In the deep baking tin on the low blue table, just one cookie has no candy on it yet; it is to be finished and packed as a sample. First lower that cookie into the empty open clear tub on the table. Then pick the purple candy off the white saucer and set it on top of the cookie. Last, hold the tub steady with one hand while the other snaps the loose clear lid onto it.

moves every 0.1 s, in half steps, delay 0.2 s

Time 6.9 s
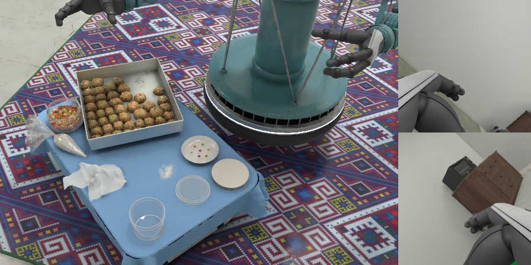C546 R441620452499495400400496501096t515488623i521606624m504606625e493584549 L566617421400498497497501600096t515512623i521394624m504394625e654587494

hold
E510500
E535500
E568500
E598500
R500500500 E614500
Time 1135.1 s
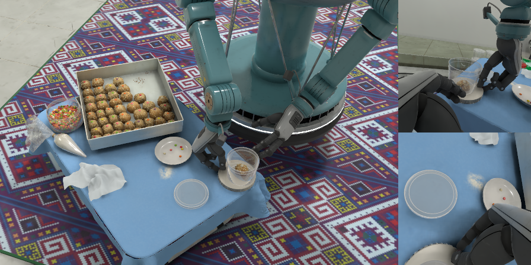C546 R518709420547587483419550530000t515537624i516558625m506543574e501614479 L543704442423563510513500599092t515507624i521400625m504400625e616614468

Ri500498500m500500501
Ri500498499m500500501
Rm500500499
Rt500501499i500498499
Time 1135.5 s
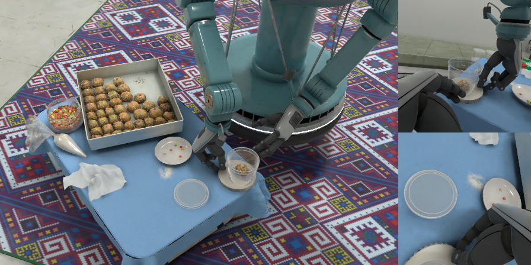C546 R518709420547587483419550530000t516538624i516557626m506544573e501614479 L543704442423563510513500599092t515507624i521400625m504400625e616614468

hold
Ri500499500
Rm500500499
hold
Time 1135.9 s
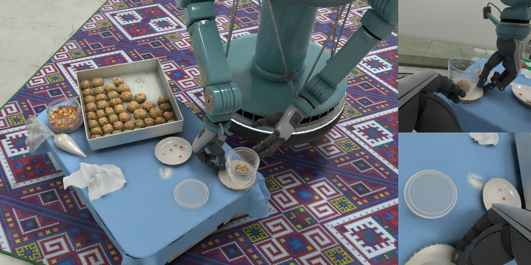C546 R518709420547587483419550530000t515538624i516556625m506544572e501614479 L543704442423563510513500599092t515507624i521400625m504400625e616614468

hold
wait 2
Rt500502500
hold
hold
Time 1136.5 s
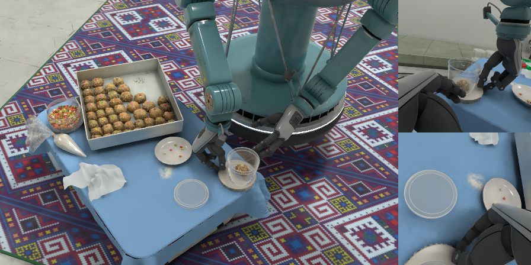C546 R518709420547587483419550530000t515538624i516556625m506544571e501614479 L543704442423563510513500599092t515507624i521400625m504400625e616614468

hold
Ri500498500
hold
Rt500501500
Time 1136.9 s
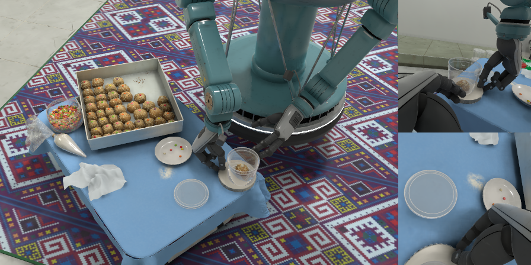C546 R518709420547587483419550530000t515538624i516556625m506544571e501614479 L543704442423563510513500599092t515507624i521400625m504400625e616614468

hold
Rt500502500
hold
R500500500499502498500
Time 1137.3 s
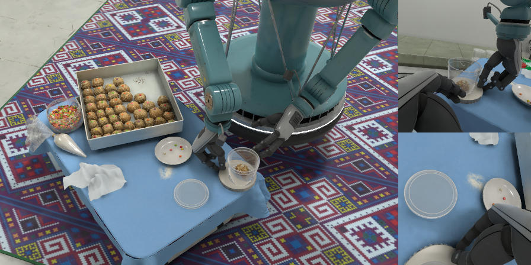C546 R518709420547587483419550530000t515538624i516556626m506544571e501614479 L543704442423563510513500599092t515507624i521400625m504400625e616614468

R498498501i500498499
R498496501
R500496500
R500496500
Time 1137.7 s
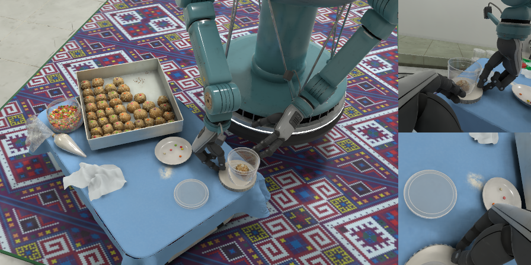C546 R518709420547586482419551530000t515538625i516556625m506544571e500614480 L543704442423563510513500599092t515507624i521400625m504400625e616614468

R498496501
hold
hold
hold
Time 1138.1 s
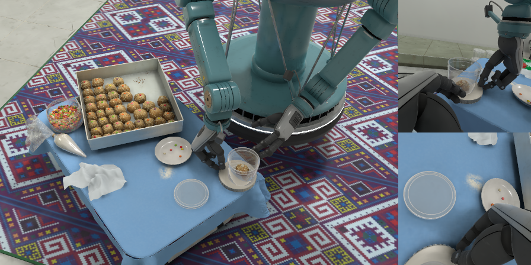C546 R517708420547586482419551530000t515538625i516556625m506544571e500614480 L543704442423563510513500599092t515507624i521400625m504400625e616614468

R497492500502496499500
R496484501501490502500
R490474503502484503500
R488466504502480503500
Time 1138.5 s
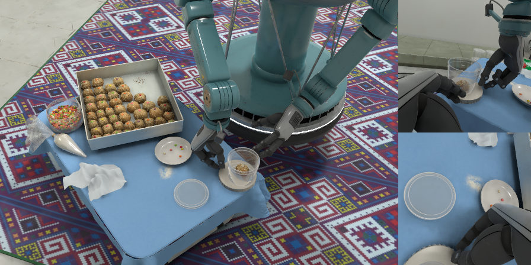C546 R517706420548586484418550528000t515538625i516556625m506544571e499614481 L543704442423563510513500599092t515507624i521400625m504400625e616614468

R487460502501474504500
R488458501499470506500e466500515
R491464501502468506500
R494470499502468506500
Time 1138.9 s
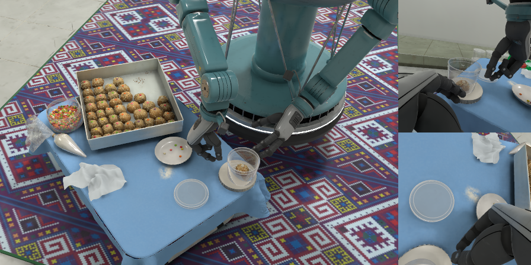C546 R514698421547588493413547513000t515538625i516556625m506544571e494614485 L543705442423563510513500599092t515507624i521400625m504400625e616614468

R499476498499468506500
R500478497499468506500
R500480497499468506500
R502482496499468506500
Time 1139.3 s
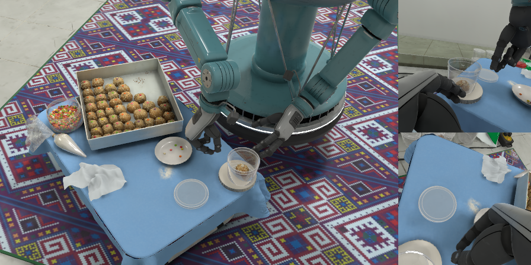C546 R513693421543590504410543492000t515538625i516556625m506544571e489614486 L543704442423563510513500599092t515507624i521400625m504400625e616614468

R503484498499468506500
R505484496498468504500
R506486498498468504500
R506488498498468504500
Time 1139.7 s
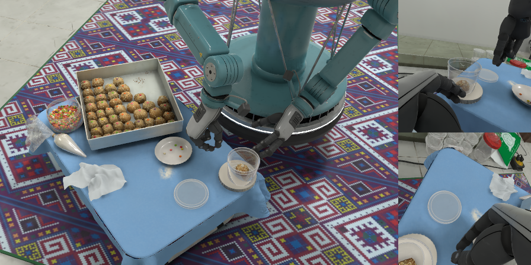C546 R514689421538592512413540470000t515538625i516556625m506544571e486613485 L543704442423563510513500599092t515507624i521400625m504400625e616614468

R509492496497468502500
R512494496496468501500e481496491
R512498496496468501500
R513498498496468501500
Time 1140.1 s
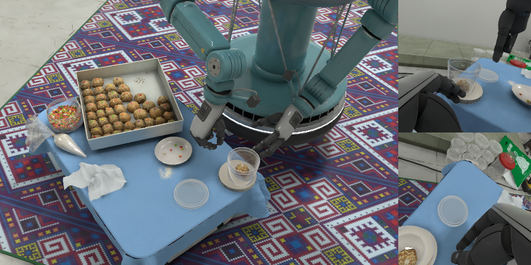C546 R516687421532593519422537450000t515538625i516556625m506544571e483613485 L543704442423563510513500599092t515507624i521400625m504400625e616614468

R512498496496470501500
R512498496496468501500
R513500498497468500500
R513500498497468500500
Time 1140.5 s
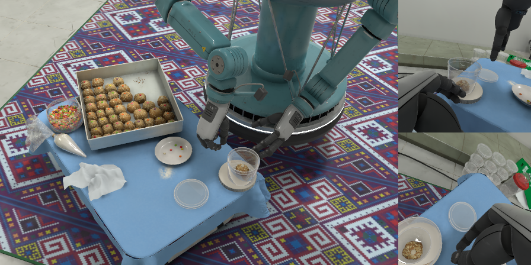C546 R518687420526594522436534432000t515538625i516556625m506544571e480612484 L543705442423563510513500599092t515507624i521400625m504400625e616614468

R512498496496468501500
R513498498496468501500
R513498498496468501500e485494489
R513500498496468501500e483494487
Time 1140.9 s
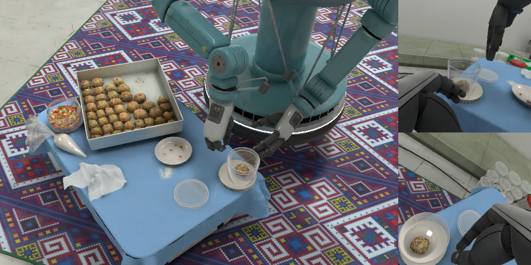C546 R521687420520595525454532417000t515538625i516556625m506544571e478611482 L543704442423563510513500599092t515507624i521400625m504400625e616614468

R513500498496468501500e486494488
R514498499497468500500
R512498496497468500500
R512500496496468501500
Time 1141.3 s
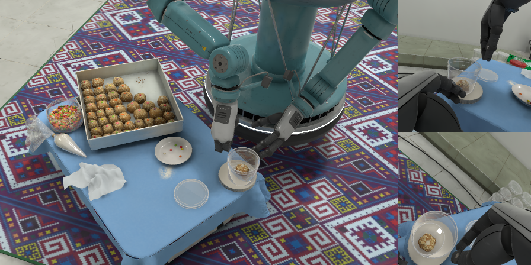C546 R523686419513596526474529408000t515538625i516555625m506544571e475610480 L543705442423563510513500599092t515507624i521400625m504400625e616614468

R513502498494470499500
R513502498496468498500
R513504498499468498500
R512504496499468498500
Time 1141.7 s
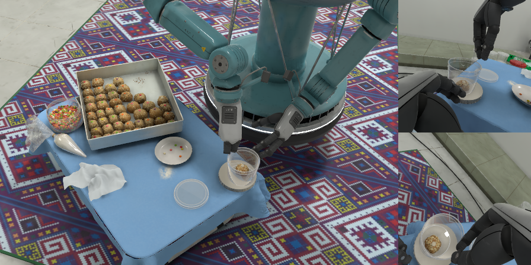C546 R526687419507596526497526404000t515538625i516555625m506544571e473609477 L543704442423563510513500599092t515507624i521400625m504400625e616614468

R513504498498468497500
R513506498498468497500
R513506498499468498500e493490473
R515506497499468498500e493488470
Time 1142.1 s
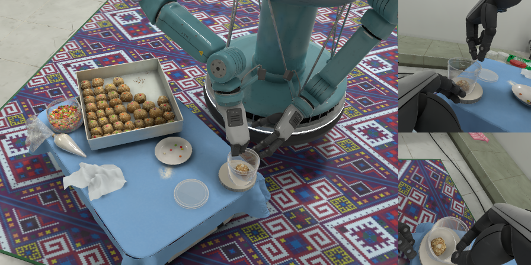C546 R528688418502597526520525405000t515538625i516555625m506544571e471607474 L543704442423563510513500599092t515507624i521400625m504400625e616614468

R513506498499468498500
R513506498498468497500
R510506497498472497500i500499500
R509504499499480498500t499504500i500497501m500500503
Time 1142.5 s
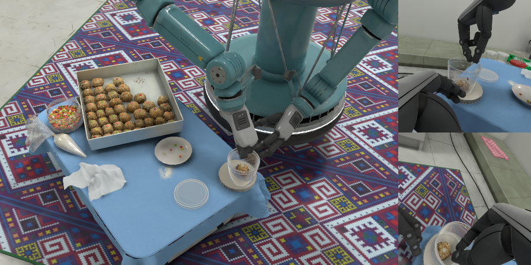C546 R531689418497597524542523412000t516539624i516554625m506544571e470605468 L543704442423563510513500599092t515507624i521400625m504400625e616614468

hold
Rt500501500
R500500500t501503499i501496499m500500499
Rt501504499
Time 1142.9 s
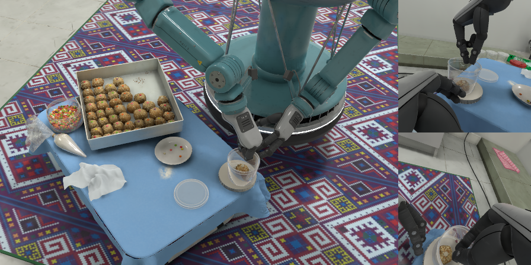C546 R532690417496597523550522416000t515541625i516553626m506544574e470604466 L543704442423563510513500599092t515507624i521400625m504400625e616614468

R500498500m500500498 L502500499
R500490500498502501500t500504499m500500498 L509500491500502500500
R501480502496506501500 L518500484499506498500
R501484504492516499500 L530500473500508497500
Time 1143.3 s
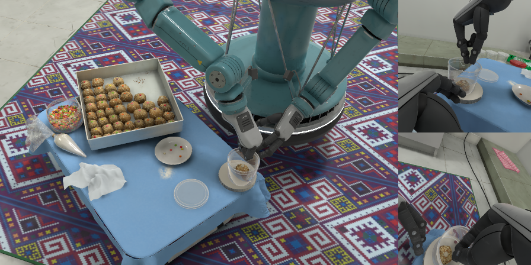C546 R532689417496597523550522416000t515541625i517553626m506544572e470604466 L544705441423563510513500599092t515507624i521400625m504400625e617614468

R502492506484524499500 L541500465500510497500
R500498507483530500500i500496499 L544500458500512497500
R500498507481530501500 L540500456500510497500
R503498508481530501500 L533500451499508498500
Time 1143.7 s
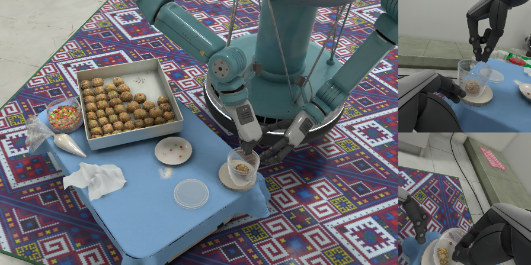C546 R532687418499599514536514408000t515541625i517553626m506544571e471607475 L552705434425565516520500598092t515507624i521400625m504400625e626614462

R503498508481530501500 L525500447
R503498508480532500500 L519500444500502500500
R503496508480532500500t500503499i500497499e533512548 L516500444
R501498509481530501500 L512500442
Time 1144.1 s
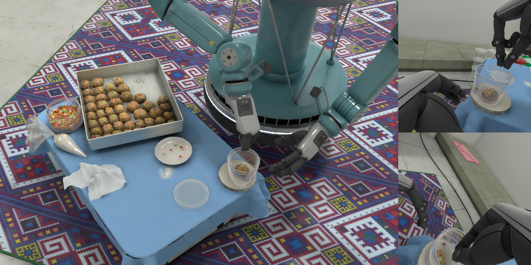C546 R533686419501600501514501401000t515541625i516552626m506544571e477611487 L558705424426565518524500597092t515507624i521400625m504400625e629613454

R502498506481528501500 L511502445
R502500506483526500500i500499500 L510502456
R504500505486520501500 L508500467
R501500502493512500500m500500501 L504500482
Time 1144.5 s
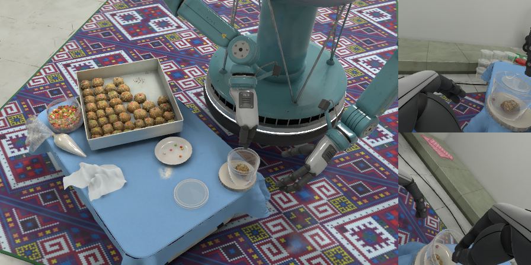C546 R533686420499599488493488401000t515540625i517551626m506544571e484613495 L560705412426565518524500597092t515507624i521400625m504400625e628612446

Ri501497499
Rm500499500
Rm500500499
hold
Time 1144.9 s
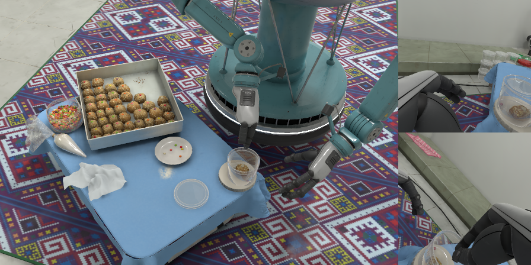C546 R533686420499599485487485402000t515541625i517552626m506543572e486613496 L561705410427565518524500597092t515507624i521400625m504400625e627612444

hold
Rt500502499i500501500m500500501
Rt500490502i499513503m500500512
Rt500475503i500534502m499509533
Rt501459502i502542500m498538550
Rt501458498i504539496m498560542
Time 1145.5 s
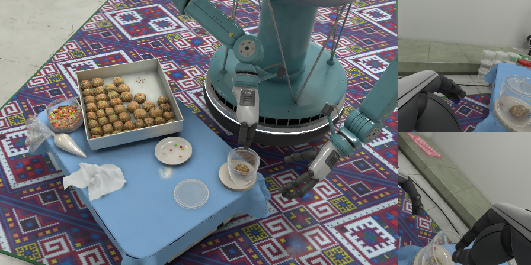C546 R533686420498599485487485402006t515533626i516565628m506543584e486613496 L560705410426565518524500597092t515507624i521400625m504400625e627612444

Rt501470496i502525495m499554522
Rt500482496i502512497
Ri502508497m500512499
Ri502506498
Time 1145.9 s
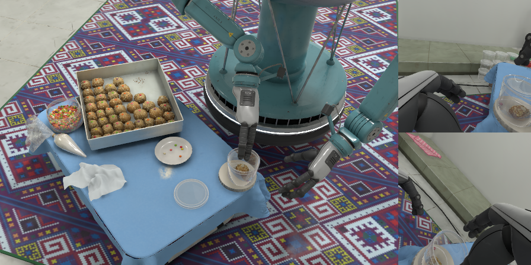C546 R533686420498599485487485402094t516492624i519600626m504602626e486613496 L560705410426565518524500597092t515507624i521400625m504400625e627612444

Rt500503501i501501500m500498500
Rt500510501i501495500m500491500
R501502502498502501500t500515501i500491500m500488500
R501502502500506503500t499513500i500490499m500488500
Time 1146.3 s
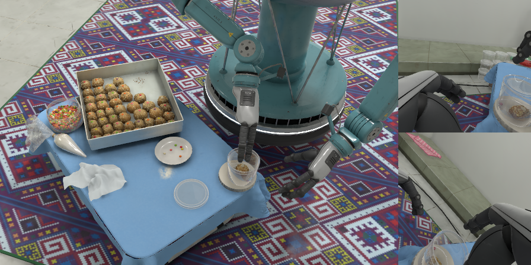C546 R533686420498599485487485402095t516492624i521601626m504603625e486613496 L560705410427565518524500597092t515507624i521400625m504400625e627612444

R501504502501510502500t499510499i500490499m500488500
R502504499500510500500t500503500i500499500m500498500
R503504500500510500500t501517499i500489500m500492499
R503502500500508500500t500503500i500496500m500497500
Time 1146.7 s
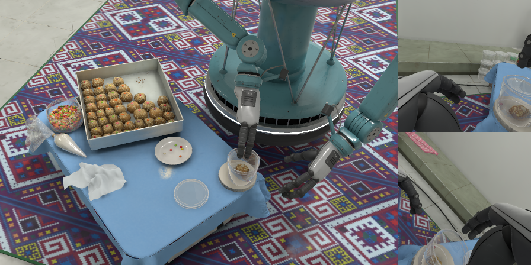C546 R534686420497599485482484403068t515506624i521589625m504589625e489614497 L560705410427565518524500597092t515507624i521400625m504400625e627612444

R502502499t500510500i500493500
R500506500500502500500t500495500i500501500m500499500
R500508500t500496500m500499500
Ri500502500
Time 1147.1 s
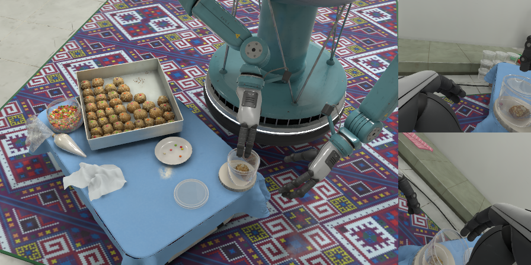C546 R534687420496599485478484404056t515514624i521583625m504586625e491614497 L560705410427565518524500597092t515507624i521400625m504400625e627612444

hold
hold
R500504500
R500510500
R500518500
